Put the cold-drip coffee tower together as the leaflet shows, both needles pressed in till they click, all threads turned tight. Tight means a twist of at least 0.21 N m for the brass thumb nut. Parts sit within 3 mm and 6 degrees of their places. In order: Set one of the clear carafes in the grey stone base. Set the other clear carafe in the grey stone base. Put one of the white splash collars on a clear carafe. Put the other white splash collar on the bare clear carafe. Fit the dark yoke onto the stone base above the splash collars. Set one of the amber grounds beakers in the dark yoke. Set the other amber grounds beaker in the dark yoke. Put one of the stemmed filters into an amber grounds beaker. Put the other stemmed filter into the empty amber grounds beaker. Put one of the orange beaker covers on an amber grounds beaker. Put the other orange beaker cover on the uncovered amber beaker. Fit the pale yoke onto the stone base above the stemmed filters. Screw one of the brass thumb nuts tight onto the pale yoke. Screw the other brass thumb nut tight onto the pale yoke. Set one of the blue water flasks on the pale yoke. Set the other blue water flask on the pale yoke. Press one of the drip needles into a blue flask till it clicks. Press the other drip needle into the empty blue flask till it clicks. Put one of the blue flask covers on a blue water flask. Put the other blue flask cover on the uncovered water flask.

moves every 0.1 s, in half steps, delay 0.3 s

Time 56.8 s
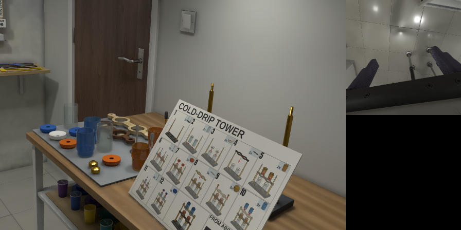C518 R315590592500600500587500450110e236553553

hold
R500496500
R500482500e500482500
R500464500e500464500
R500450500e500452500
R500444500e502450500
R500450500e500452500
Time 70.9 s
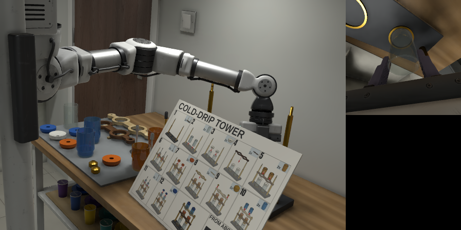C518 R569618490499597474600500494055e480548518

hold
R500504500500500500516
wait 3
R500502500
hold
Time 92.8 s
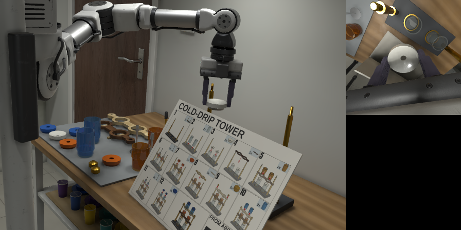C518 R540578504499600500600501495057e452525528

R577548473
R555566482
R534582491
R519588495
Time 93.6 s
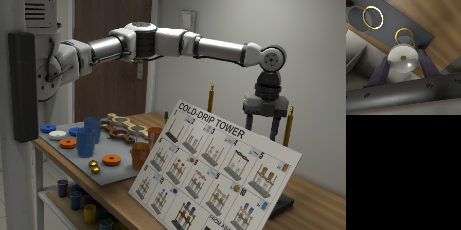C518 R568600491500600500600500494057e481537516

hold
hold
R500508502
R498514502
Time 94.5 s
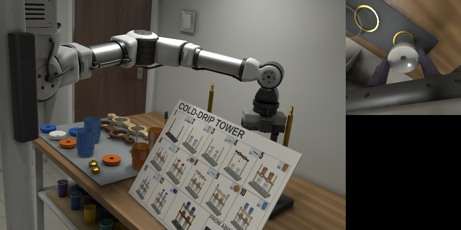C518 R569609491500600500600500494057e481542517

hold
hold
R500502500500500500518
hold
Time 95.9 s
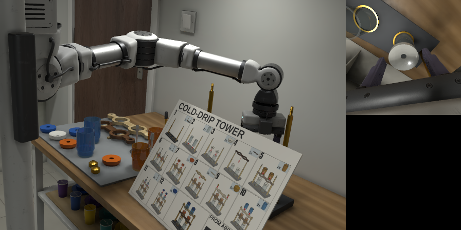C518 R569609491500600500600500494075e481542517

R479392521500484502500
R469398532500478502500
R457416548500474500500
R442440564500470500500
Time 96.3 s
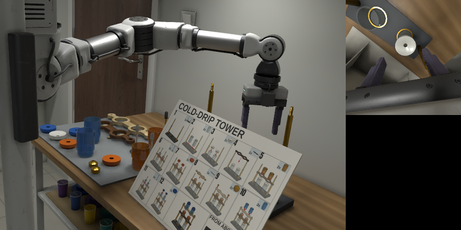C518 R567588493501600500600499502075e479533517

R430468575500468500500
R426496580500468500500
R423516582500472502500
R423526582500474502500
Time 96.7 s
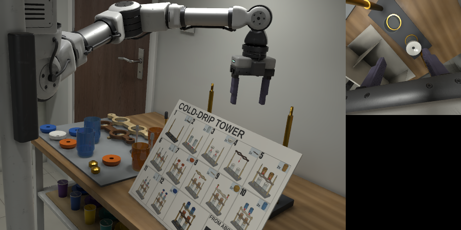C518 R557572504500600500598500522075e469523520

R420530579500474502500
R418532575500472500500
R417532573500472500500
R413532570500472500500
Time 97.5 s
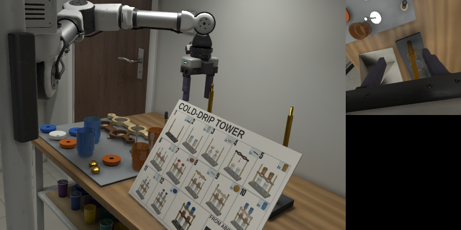C518 R524582536500600500581500559075e435526532

R403532555500472502500
R402532550500472502500
R400532546500474500500
R399532544500474500500
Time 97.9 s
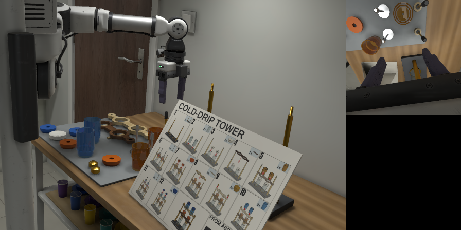C518 R505589549501600500568500574075e417528532

R397532542500474500500
R396532537500474500500
R394532533500474500500
R392530531500476502500
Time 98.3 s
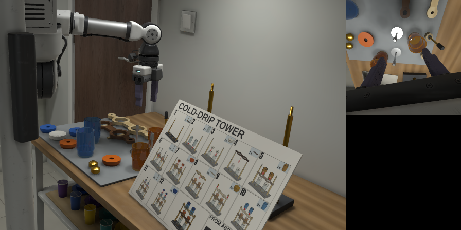C518 R484595559500600500552500585075e400531529

R393530529500478502500
R391530525500478500500
R390532522500480500500
R390530520500480500500
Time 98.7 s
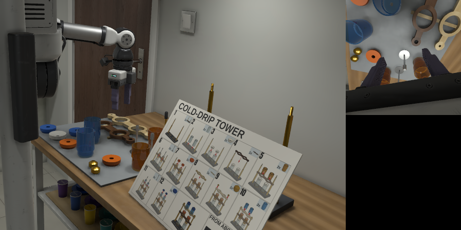C518 R462602566500600500536500593075e384533522

R390530516500482500500
R391530514500484500500
R389532512502486502500
R389534512502486502500
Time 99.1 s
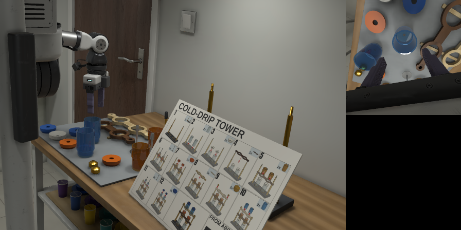C518 R439608571500600500522500597075e371536514

R402538510500488500500
R420542509500488500500
R447542504500490500500
R475536502500492500500
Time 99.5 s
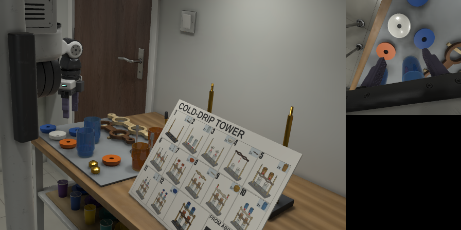C518 R417615573500600500512500599075e360539505

R492526501
hold
hold
hold
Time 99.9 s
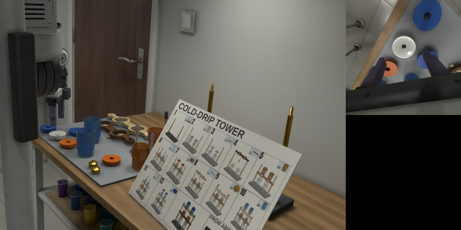C518 R407623574500600500506500600075e357544501

hold
R500518502
R502538502
R502552502
R500552502
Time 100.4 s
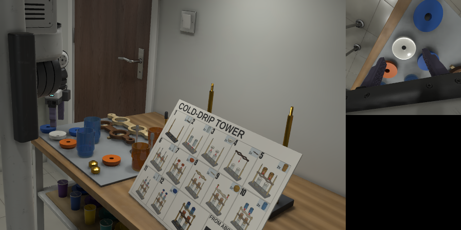C518 R407624574500600500506500600075e357544501

R500544500
R500532500
R500516500
hold
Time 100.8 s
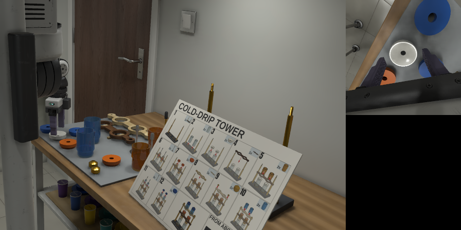C518 R407633575500600500506500600075e358549502

hold
R500500500500500502476
hold
hold
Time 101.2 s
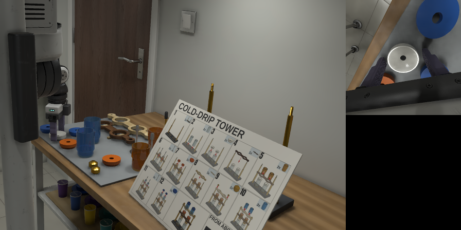C518 R407637575500600500506500600075e358551503

hold
hold
hold
hold
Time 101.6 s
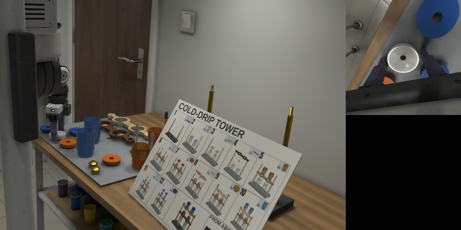C518 R407637575499600500506500600061e358551503

hold
R500482500500500500490
R500460500
R500432500
R500412498
R507394497
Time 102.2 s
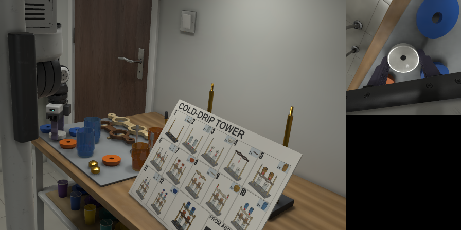C518 R407636575499600500506500600057e358550503

R515390494
R535398485
R556412476
R580432467
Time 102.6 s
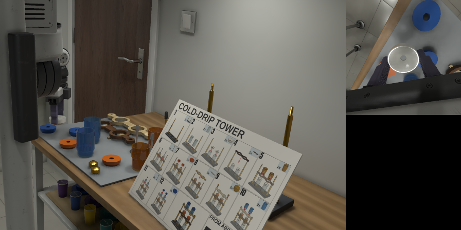C518 R408619575499600500506500600057e357541501

R593450461e522474517
R601460456
R601462456
R603462456
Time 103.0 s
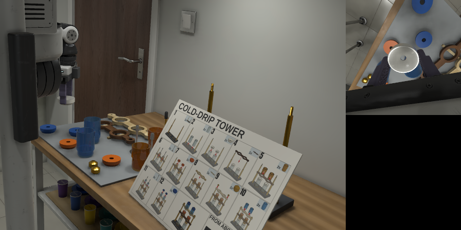C518 R418600570499600500506500600057e359530501

R603462456
R603462456
R601462456
R601462456
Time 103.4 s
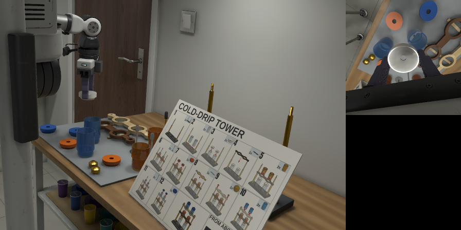C518 R439592561499600500506500600057e366525507

R601462458e558504543
R603462458e564510546
R601464458e573498541
R601462456e580476532
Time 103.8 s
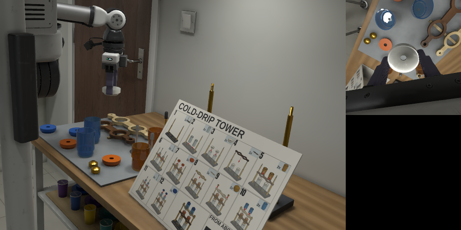C518 R460584551499600500506500600057e377519514

R601462456e584492534
R603462456e588506535
R603462458e593500528
R601462458
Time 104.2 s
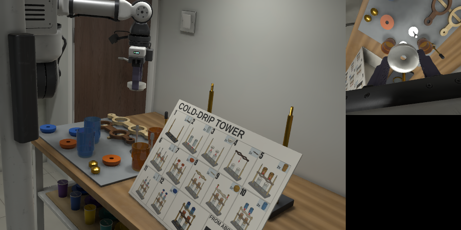C518 R481576542499600500506500600057e392519522

R601460456
R601462456
R603462456
R603464458
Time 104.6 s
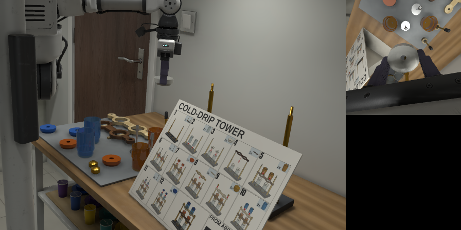C518 R502568533499600500505500600057e412517528

R603468456
R603486456
R601506458
R584540466500500498500
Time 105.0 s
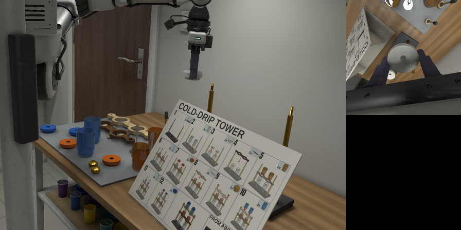C518 R523560524499600500505500600057e433513527

R564570475
R539598485
R519612493
R506618499
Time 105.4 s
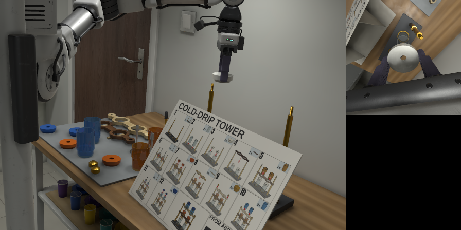C518 R543561515499600500506500600057e453513523

R502616500
R500610500
R500602500
R500576500
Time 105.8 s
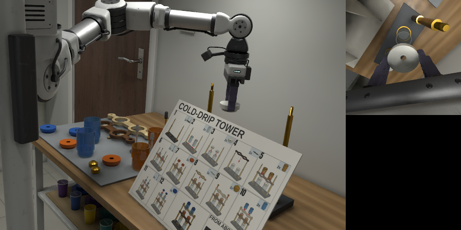C518 R549583513499600500506500600057e458523525

R500550500
R500524500
hold
hold
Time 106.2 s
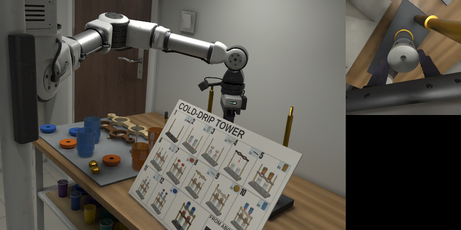C518 R549604513500600500506500600057e459533527

hold
R500506502
R499514504
R499520504
R500518502
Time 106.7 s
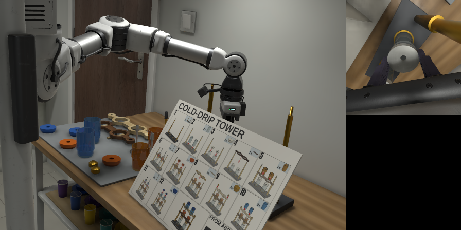C518 R549607513500600500506500600057e460535528

R500516500
R500514500
hold
R500504500
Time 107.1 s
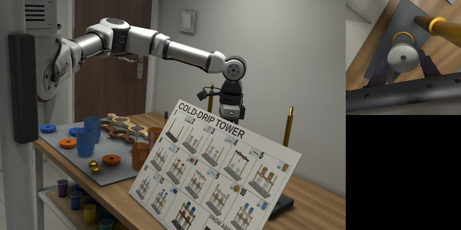C518 R549610514500600500506500600057e460536528

hold
hold
R500504500500500500518
hold
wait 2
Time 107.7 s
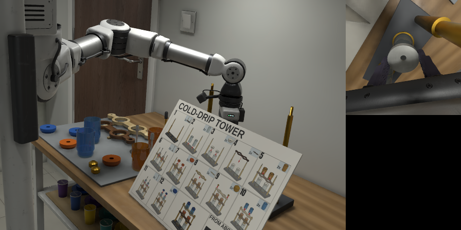C518 R549612514500600500506500600057e460537528

hold
R500498500
R500490500
R500474500
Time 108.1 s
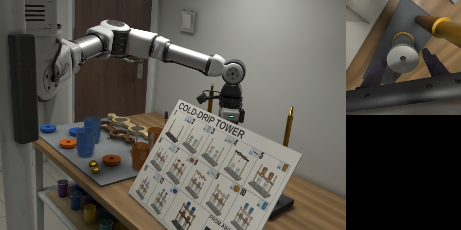C518 R549612514500600500506500600075e460537528

R500450500500496500500
R500422500500490500500
R500402500500484500500
R500392500500478500500
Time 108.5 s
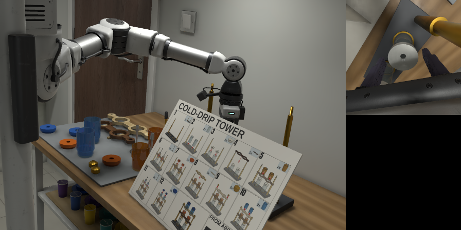C518 R549609513500600500506500600075e460536528

R498388500500474500500
R498386502500474500500
R493388503500472502475
R487390504500468502500e495470491
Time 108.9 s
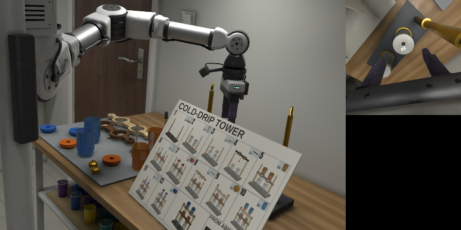C518 R549589513500600500493500600075e458527526

R478406509500464500500e486480498
R467432517500460500500
R452462523500458502500
R437490529500454502500
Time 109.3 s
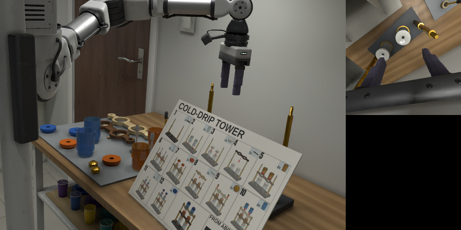C518 R547565514500600500472500596069e457517523

R424516537500452500500e426518526
R415534544500452500500e415534530
R410546549500454500500
R412548552500454502500
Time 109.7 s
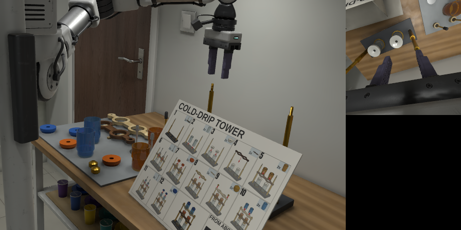C518 R536559520500600500443500582050e448512524

R411548554500454502500
R413546556500454502500
R414548560500454500500
R418548563500452500500
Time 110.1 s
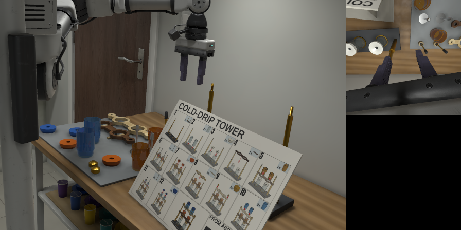C518 R518568530500600500419500559050e430517529

R420548565500454500500
R422546565500454502500
R421546567500456502500
R423548572500458500500
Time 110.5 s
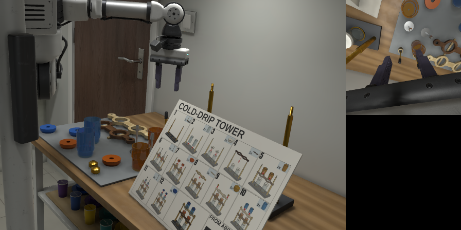C518 R501578543500600500404500528050e412520529

R425548574500458500500
R428546574500460500500
R430546577502462500500e470530498
R432548577502462500500
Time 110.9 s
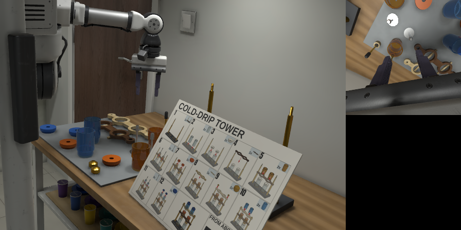C518 R485588557500600500400500498050e400524527

R434548579500464500500
R436546582500468500500
R437546584500470500500
R439546584502472500500
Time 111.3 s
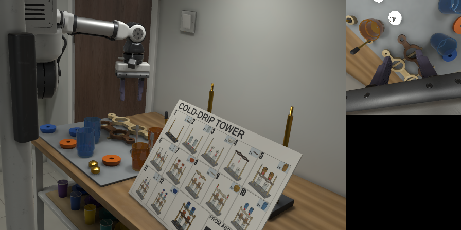C518 R471598573499600500405499470050e394530526

R447546575502474500500
R459544561502478500500
R471552544500480500500
R484564528500484500500
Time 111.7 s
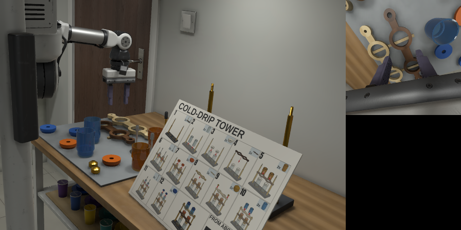C518 R458607590500600499413499450050e393536527

R492566515502488500500
R497554506502492500500
R500532502
R502514498
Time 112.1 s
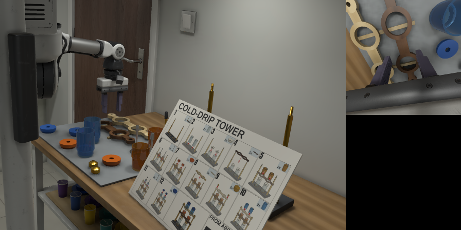C518 R452619598500600499421499439050e396543529

hold
hold
hold
R500518500
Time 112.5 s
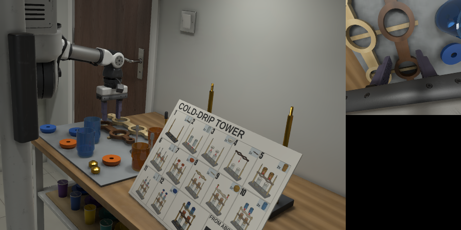C518 R452625599500600499422499437050e396547530

R500536502500500502500
R500550500
R500552500
R498544500
R500530500
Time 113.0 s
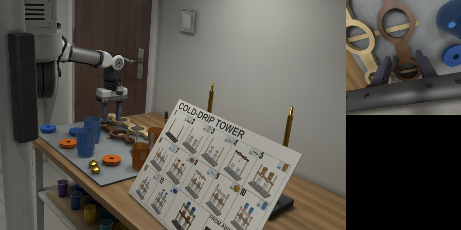C518 R452628599499600499422499437050e397549530

R500516500
hold
hold
R500500500502500500471
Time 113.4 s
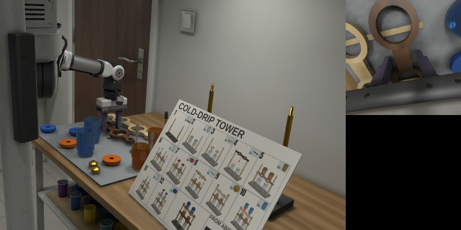C518 R452637599499600499422498437050e399554530

hold
hold
hold
hold
